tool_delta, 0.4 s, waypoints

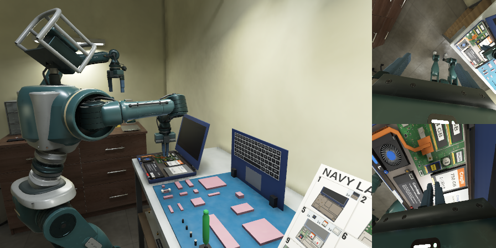R -117 425 1154, 0 100 0, 96 0 30, 6. L -430 84 1362, 0 100 0, 79 0 -62, 110. Base. Camera 490, 0 21 98, 100 1 0

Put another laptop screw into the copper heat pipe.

R558506516499501491497 L500500500 B500500500
